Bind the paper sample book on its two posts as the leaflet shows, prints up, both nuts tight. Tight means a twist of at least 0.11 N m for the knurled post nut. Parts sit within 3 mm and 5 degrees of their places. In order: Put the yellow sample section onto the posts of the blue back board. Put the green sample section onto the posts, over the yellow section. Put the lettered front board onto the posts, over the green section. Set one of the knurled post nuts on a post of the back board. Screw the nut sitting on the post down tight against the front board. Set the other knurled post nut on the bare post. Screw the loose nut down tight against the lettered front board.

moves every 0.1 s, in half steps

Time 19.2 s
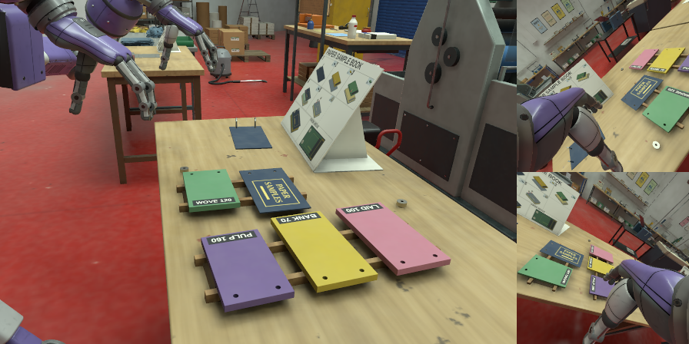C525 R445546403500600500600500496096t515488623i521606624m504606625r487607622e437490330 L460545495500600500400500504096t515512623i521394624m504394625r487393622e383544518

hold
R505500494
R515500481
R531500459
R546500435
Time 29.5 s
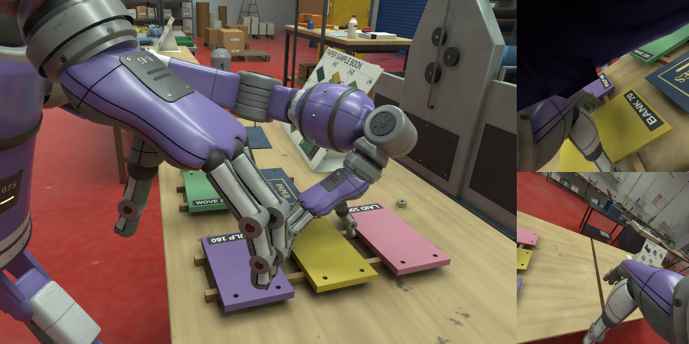C525 R489546312500600500595500470096t515488623i521606624m504606625r487607622e416514264 L529602395500600500595500530096t515521618i521385618m504384620r487384616e501552448

L500504500500500500500
hold
hold
Lt499501501i500505503m500506504r500505504
Lt500494504i501512504r499512504
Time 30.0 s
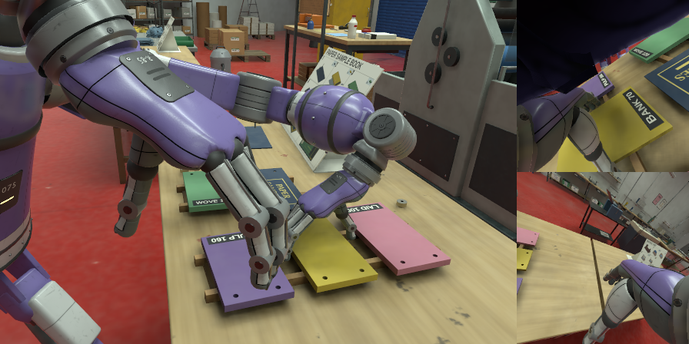C525 R489546312500600500595500470096t515488623i521606624m504606625r487607622e416514264 L529602395500600500595500530096t514521618i521388620m504387622r487387618e501552448

Lt501486506m500506504r499512504
Lt502491503i501512503m500507502r499512503
Lt502490503i500512502r500512502
Lt500493502i500512502r500512502
Li500512502r500512502
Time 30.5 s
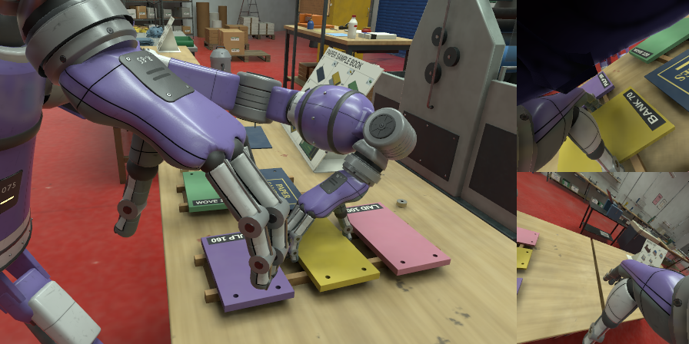C525 R489546312500600500595500470096t515488623i521606624m504606625r487607622e416514264 L529602395500600500595500530096t517516621i522400623m504395625r486401622e501552448

Li500512502r500512501
Lt499490503i500512502r501512501
hold
Lt499489503r501510501
hold
L502498500
L500488500
L500472500
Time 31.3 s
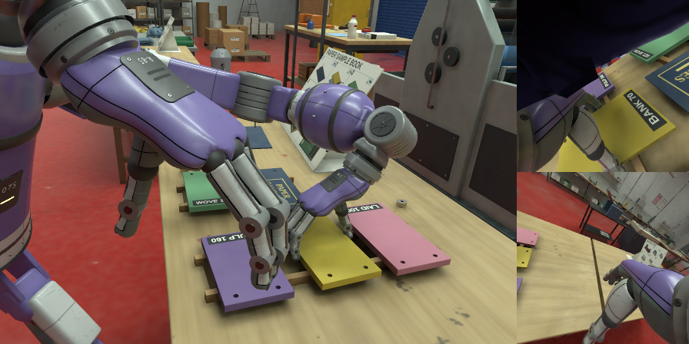C525 R489546312500600500595500470096t515488623i521606624m504606625r487607622e416514264 L529601395500600500595500530096t518517621i522402624m504395625r486403622e501552448

L500448500
L500432500e507460505
L500438498e507454507
L500460500e506468503
L500482500
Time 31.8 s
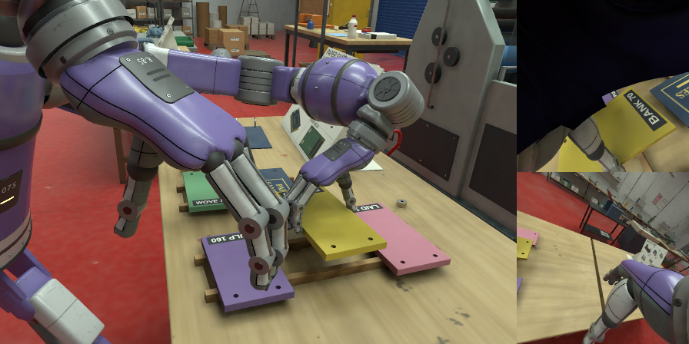C525 R489546312500600500595500470096t515488623i521606624m504606625r487607622e416514264 L529587395500600500595500530096t518517621i522402624m504395625r486403622e502543449

L500490500
hold
hold
B499500501
B496503508
B490508520
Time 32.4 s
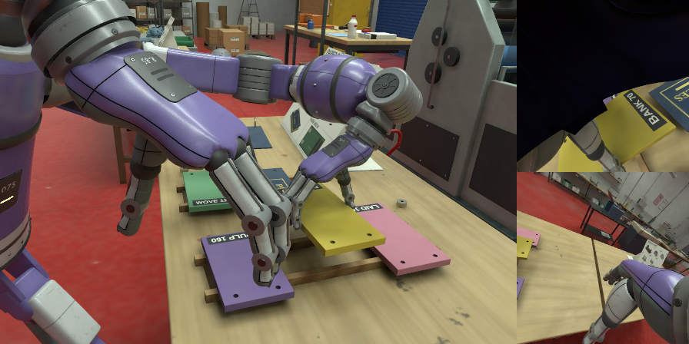C525 R490546314500600500596500471096t515488623i521606624m504606625r487607622e416514265 L528587397500600500595500532096t518517621i522402624m504395625r486403622e502543450

B483514535
B477519549
B471522561
B467525569
B464527573
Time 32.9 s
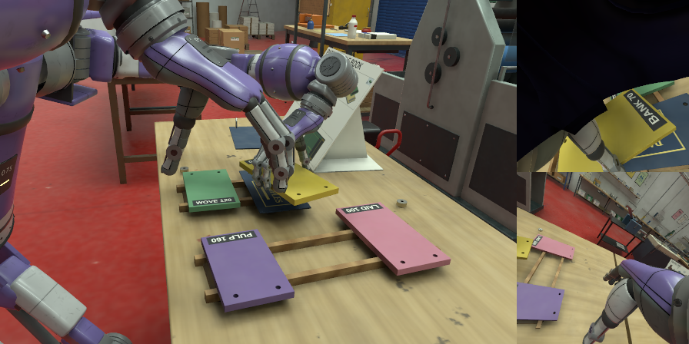C525 R492546349500600500600500492096t515488623i521606624m504606625r487607622e429514284 L513587439500600500586500551096t518517621i522402624m504395625r486403622e479543482

B464527574
B465526572
B467525568
B472522559
B477518549
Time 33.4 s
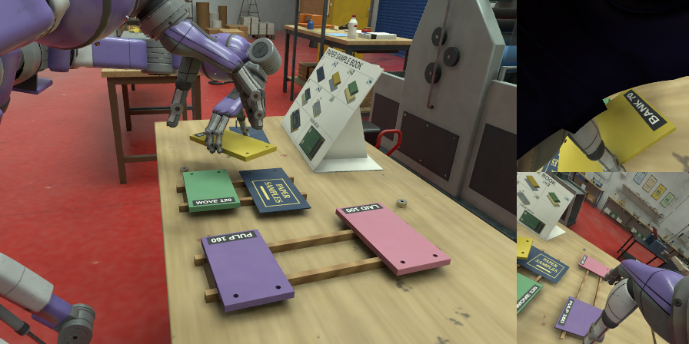C525 R485545392500600500599500516096t515488623i521606624m504606625r487607622e441514313 L483587483500600500571500570096t518517621i522402624m504395625r486403622e438543518

B483513537
B490508522
hold
hold
hold
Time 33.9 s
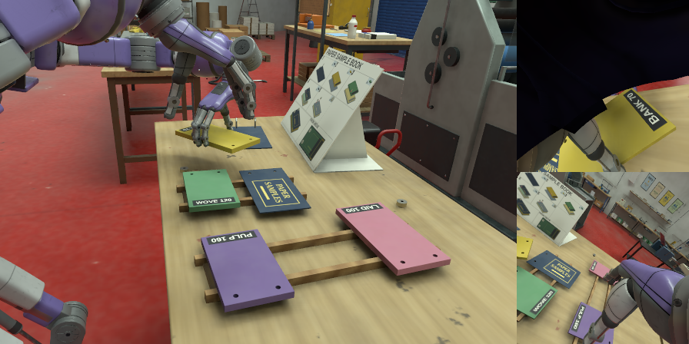C525 R483546400500600500598500522096t515488623i521606624m504606625r487607622e443514322 L476587491500600500567500574096t518517621i522402624m504395625r486403622e425543526

hold
hold
hold
hold
L503500505500492500500
